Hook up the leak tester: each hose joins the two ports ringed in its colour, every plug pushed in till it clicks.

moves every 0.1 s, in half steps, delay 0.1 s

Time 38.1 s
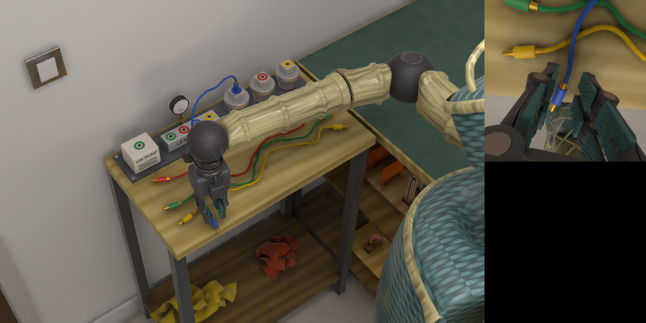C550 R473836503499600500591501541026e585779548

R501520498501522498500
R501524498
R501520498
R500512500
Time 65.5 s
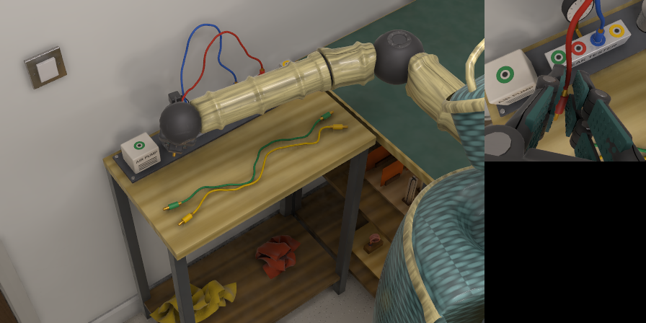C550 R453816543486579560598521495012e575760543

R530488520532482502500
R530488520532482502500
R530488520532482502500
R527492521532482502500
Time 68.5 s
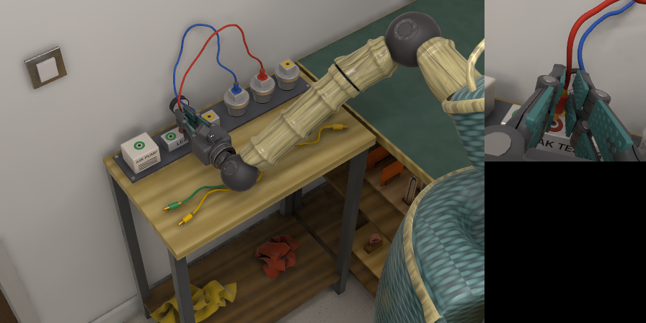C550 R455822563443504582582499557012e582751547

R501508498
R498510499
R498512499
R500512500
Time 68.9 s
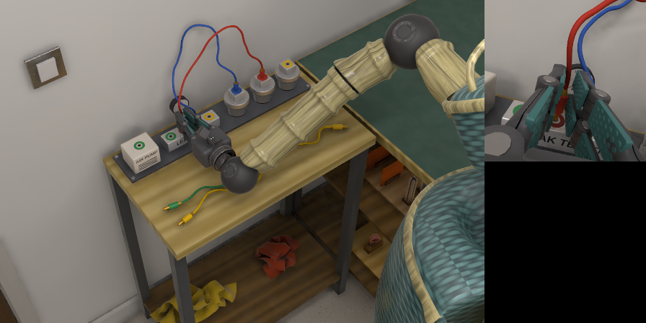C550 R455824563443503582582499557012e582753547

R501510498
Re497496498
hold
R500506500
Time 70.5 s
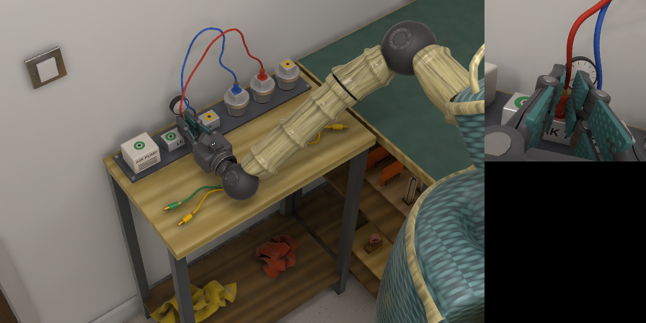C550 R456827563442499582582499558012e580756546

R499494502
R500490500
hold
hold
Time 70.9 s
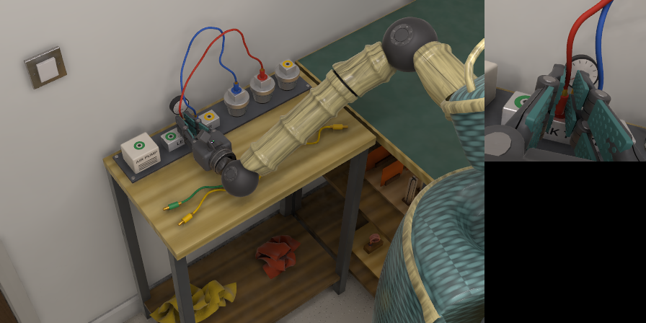C550 R455827563442504581581499558012e582754547

hold
R501496498502500501513
R501498498
R504504495
R503506492
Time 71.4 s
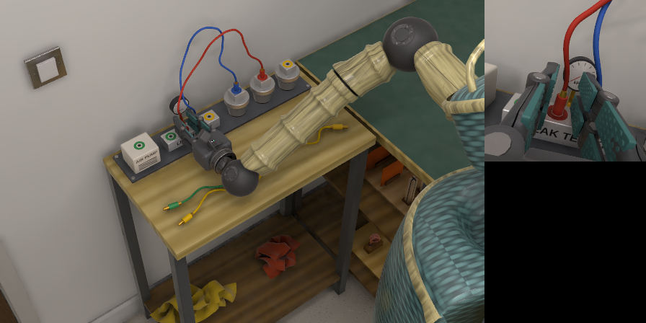C550 R455826563442503581581499558026e582754547

R508500486498502499500
R514494478496502499500
R521490473489504501500
R522488472482506501500e515486507
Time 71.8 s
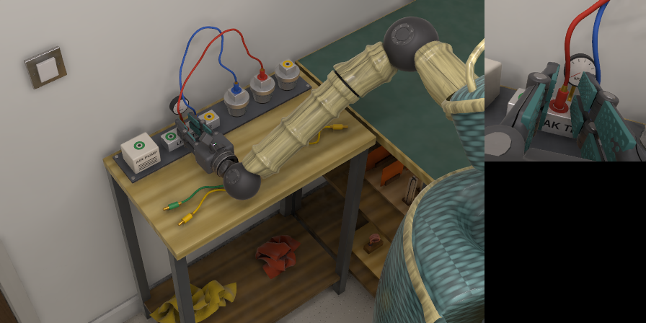C550 R457827561443504582582500557025e582754547

R521484473474510500500
R518480476467512500500
R519482479466514499500
R518482481466516499500
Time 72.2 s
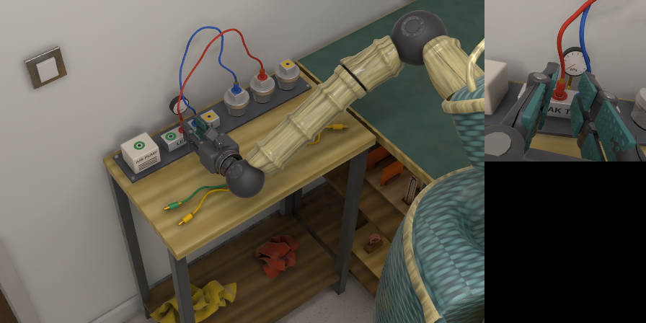C550 R462823554448520583586511551025e587752549

R513482477467518500500
R508484476467520500500
R503490477467520497500
R497494475467520497500
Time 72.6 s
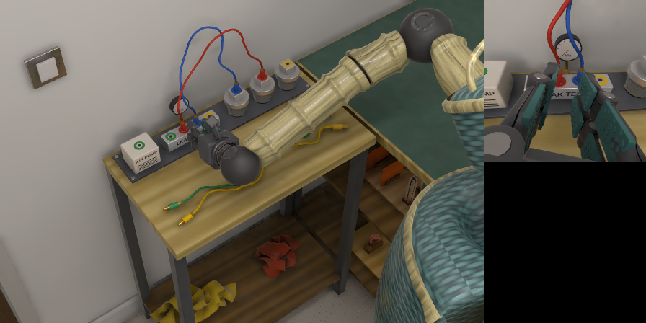C550 R465820550458539582591521537025e590752551

R489496471468522498500
R485498471470522500500
R485500471471522498500
R486500472471524498500
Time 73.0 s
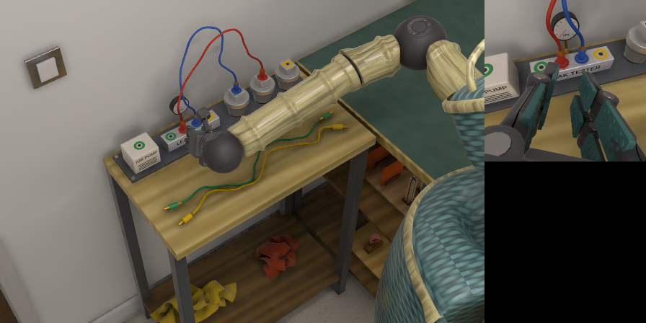C550 R463819544472561574595527514025e586757550

R486500469471526498500
R485502468471526498500
R485500471473526499500
R488500470474526500500
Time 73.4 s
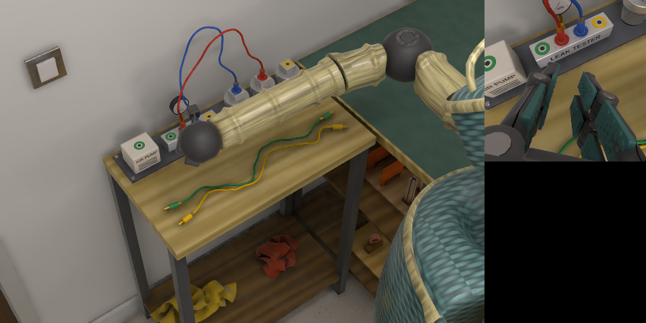C550 R460819537486577562596525489025e579762546

R488500470474528500500
R487502467476528499500
R487502467477530500500
R487502467478530503500e475506483
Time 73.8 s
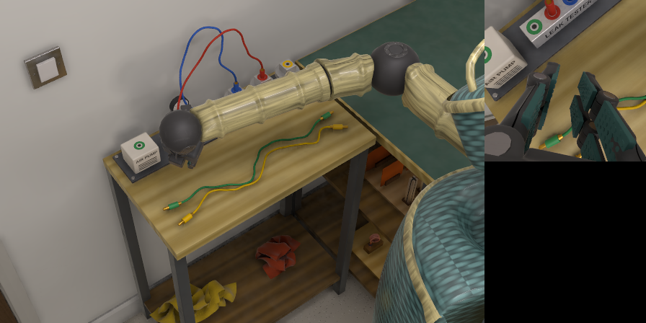C550 R458819531497587550592522468025e573768542

R489502469478530503500e478486486
R489502469478530503500e484500488
R492510471478530506500
R494516478478532506500
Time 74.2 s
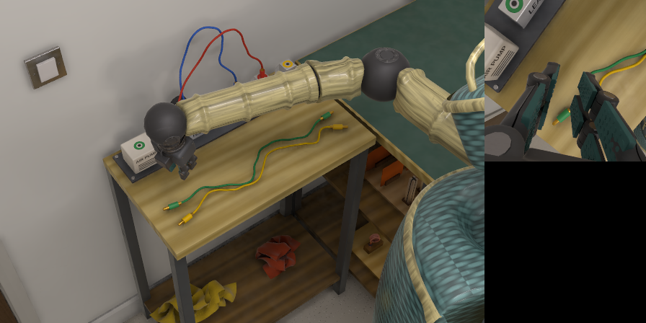C550 R455820523505595532580515442025e568769539

R496522482478532506500
R496526482479532507500
R497530485481532508500
R500530487483532509500
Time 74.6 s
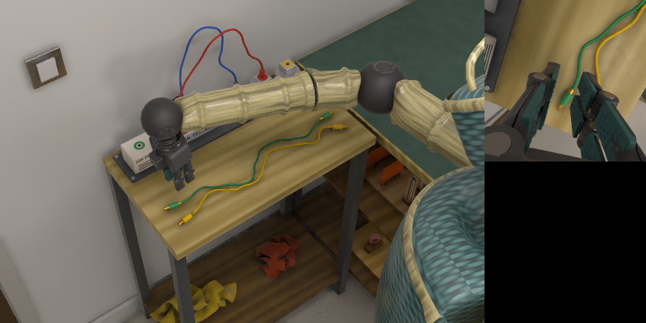C550 R454825518506599514563507423025e567778538

R501532488485528509500
R500530490488522509500
R498528493491516505500
R499524494495510504500
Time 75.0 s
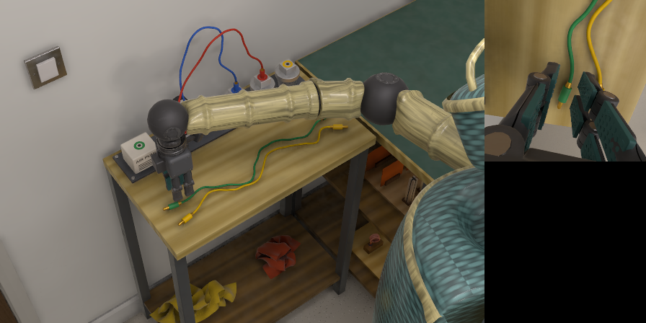C550 R454831516502600503547502412025e571787539

R500512497
hold
R500500500
hold
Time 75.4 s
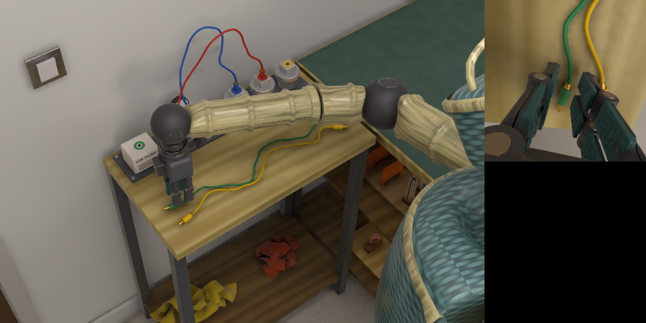C550 R454835515500600500541500409025e571790538

R501502498
R501508496500502500500e502518497
R501518493499506502500e502532494
R501526493
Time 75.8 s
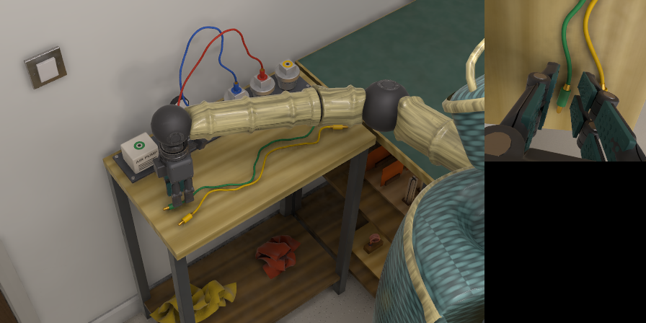C550 R454836515500600500540500408025e572791538

R500526497
R500520500
R500512500
R500504500
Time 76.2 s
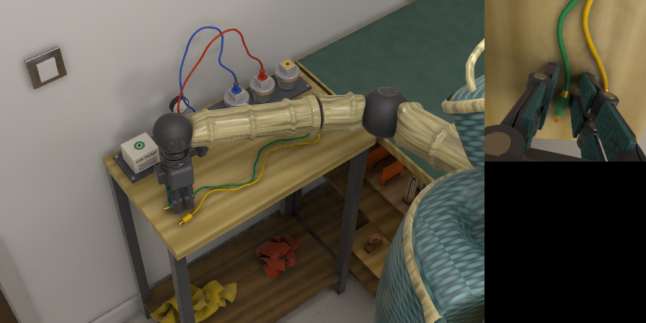C550 R454841514499600500539500408025e572796537

R500504500500500500475
hold
hold
hold
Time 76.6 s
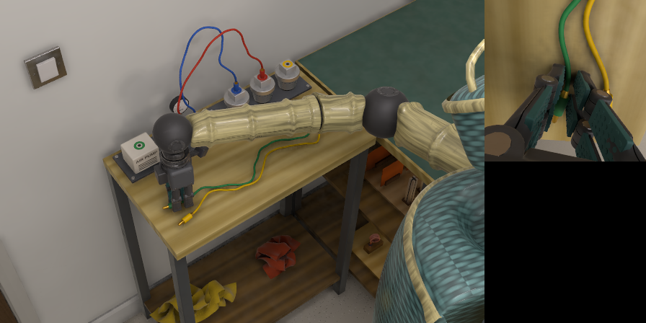C550 R454841514499600500539500408013e572796537

hold
hold
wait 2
R501488498501498498500
R500474500503498500500
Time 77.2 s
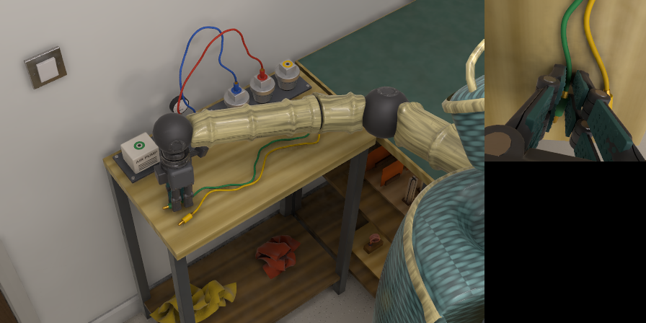C550 R454841514499600500539500408012e572796537

R499462502508494499500
R498460503512488497500
R495460506521482496500
R495464509524480496500
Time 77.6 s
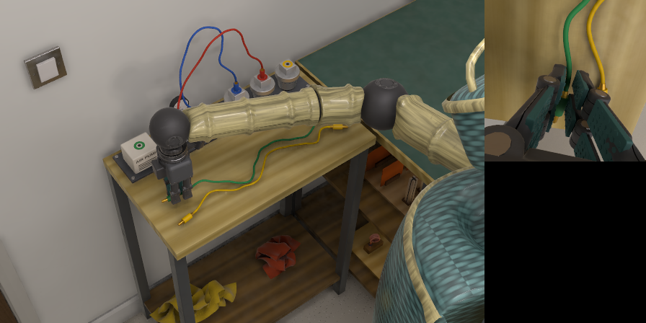C550 R454834515500600505544505410011e570790538

R495466509526476495500
R495468509529476495500
R495468509529476495500
R494468511528474496500
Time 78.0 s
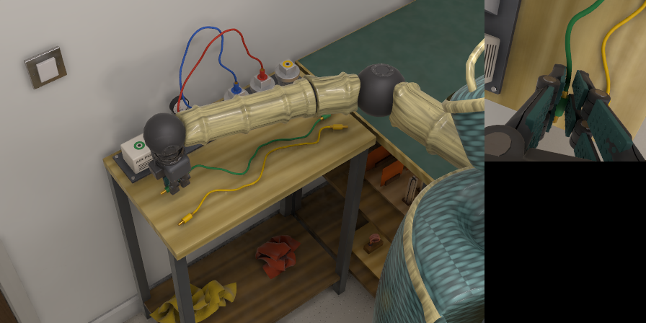C550 R452826517501596528560522423011e567778537

R493472515528474496500
R494476518528476496500
R491478518529476495500
R491480521529476495500
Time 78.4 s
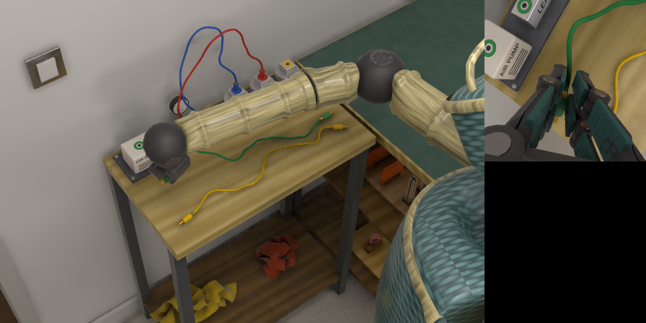C550 R451821520497589545573533440011e565768537

R490482523528476496500
R490482523526476495500
R490482523526476495500
R490482523528474496500
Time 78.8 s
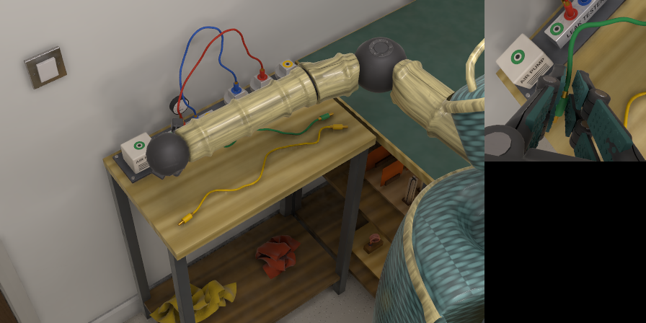C550 R449816526490576564584541465011e564759536

R492482524528474496500
R492482524528476496500
R491484521528476496500
R491484521529476495500
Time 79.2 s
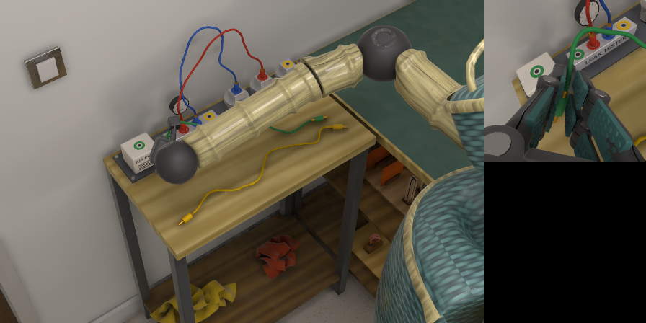C550 R446812531479562576590543491011e565751536

R491482521526474495500
R491482521526474495500
R491486521528476496500
R489494517528476496500
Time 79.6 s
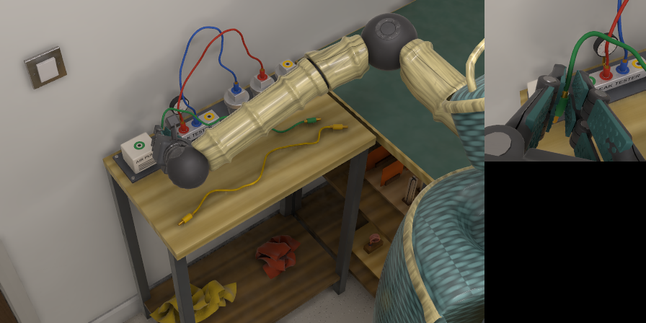C550 R444808536466546582591538517011e567743536

R486498515528474496500
R486504512529474495500
R487508510529476495500
R485510509526476495500
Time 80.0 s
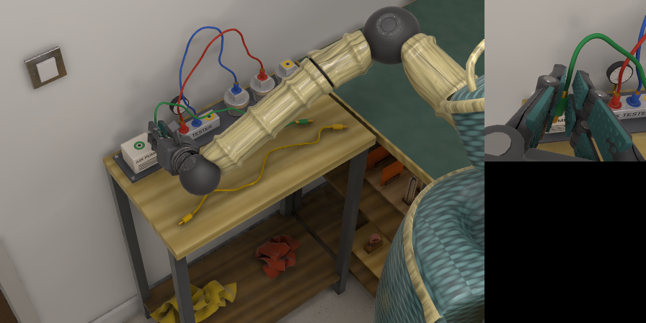C550 R441808539451529582587529541011e568738535

R484512508526474495500
R485512509528474496500e507510508
R485512509528474496500e512530517
R486512512526476495500e510520513
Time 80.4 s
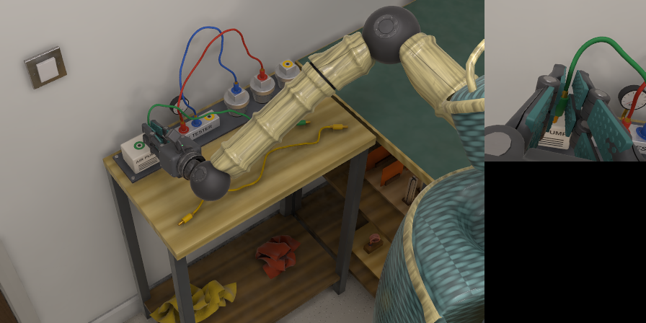C550 R438811541437514576578515561011e568738535

R484512511525476497500e505504504
R483510509524478496500e508516509
R480510512518484496500e511538516
R480508520511490499500e506534512
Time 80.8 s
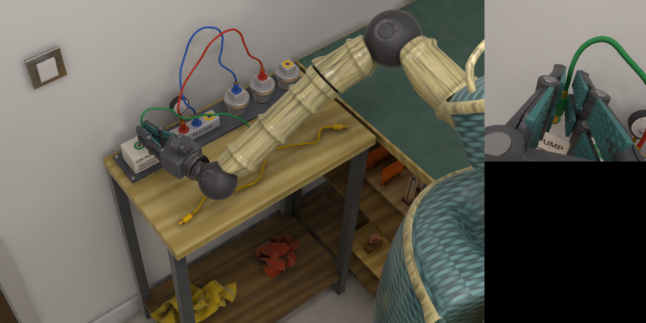C550 R434813543427504568568501573011e569742537

R481506518507494501500e500516503
R483504512
R491504505
hold
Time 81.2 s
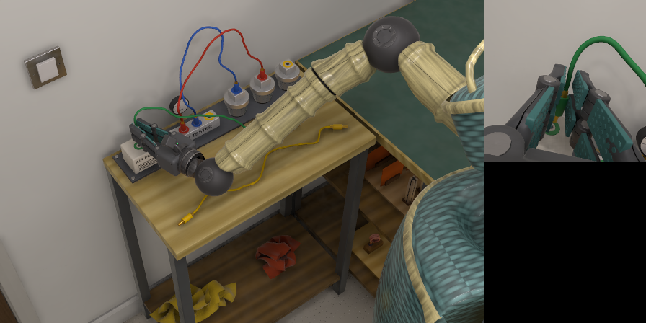C550 R430815547423500564564496577011e569747538

hold
hold
R497504498
R495508496
R497508498
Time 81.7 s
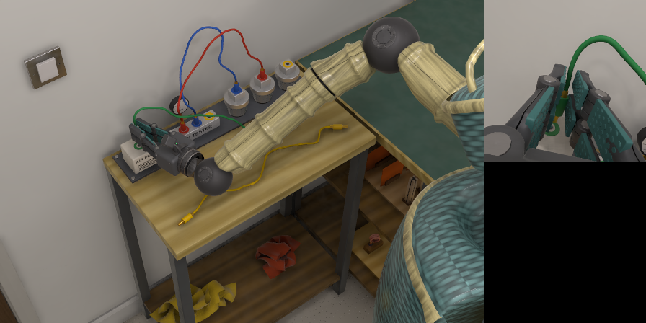C550 R430815547423501564564497577011e569747538

R498506499
R500506500
R500508500
R500510500
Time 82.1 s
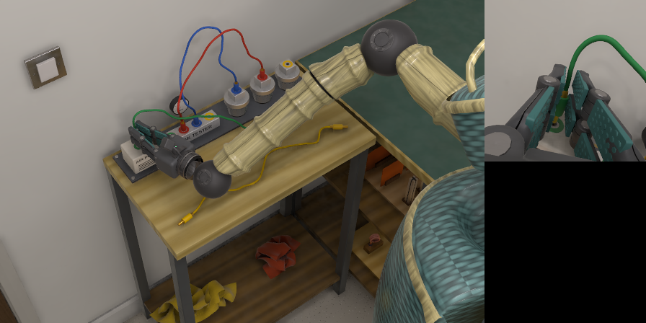C550 R429817546423500564564497577011e568749538

R501514498
R501520498
R498528499e502538507
R498538499e509550512
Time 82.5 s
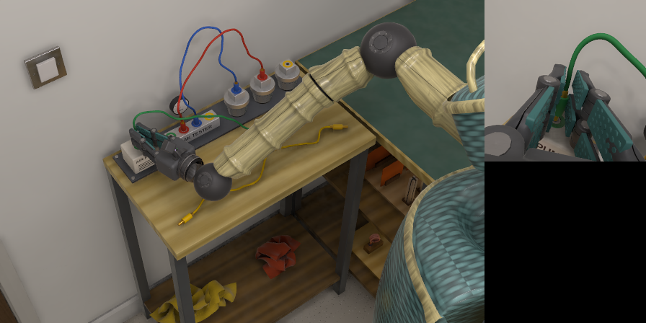C550 R429819546423499564564497576011e568751538

R498540499e510546510
R497540500
R497536500
R497512500
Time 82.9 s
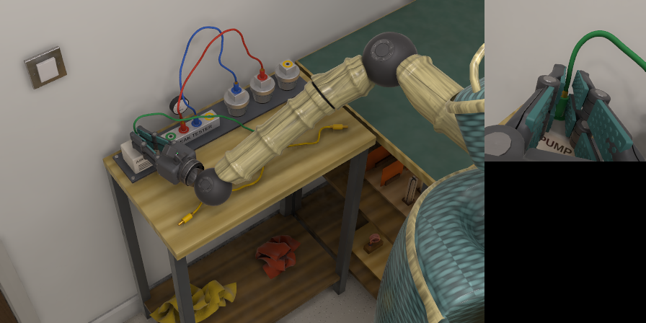C550 R430821546424497565565497576012e569758540

R497498500
R497494500
R498494499498498499500
hold
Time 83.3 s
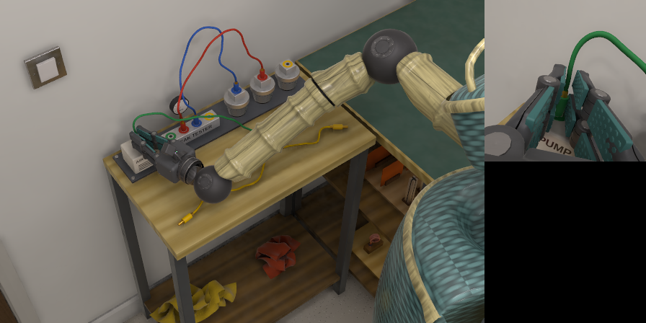C550 R429821546424501564564497576012e570757540

hold
R498496499500500500514
R500498497
R502498497
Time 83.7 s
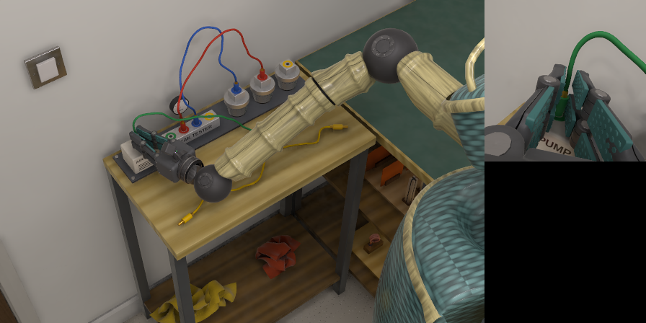C550 R429821546423501564564497577012e570756540

R506502495
R515500491500498500500
R523494483498496499500
R532486475496494495500
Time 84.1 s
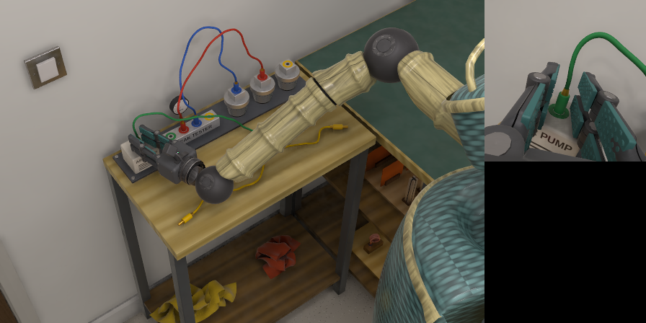C550 R431821545423501564564497577026e571756541

R539480469493488489500
R546474470488482486500
R550470475486478482500e564420522
R554478489487476477500
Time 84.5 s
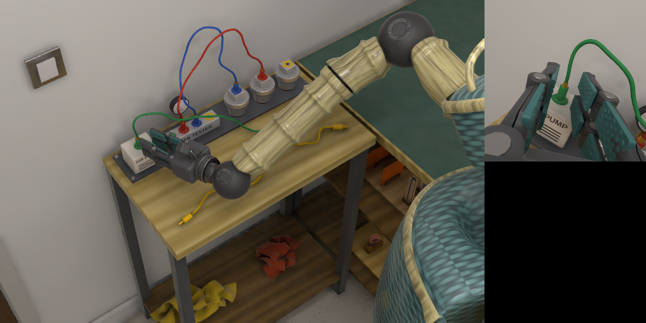C550 R439817539418510557557497582026e580747545

R556486503488476476500
R559492518488476476500
R561498529488474476500
R564502535490474474500e573428504
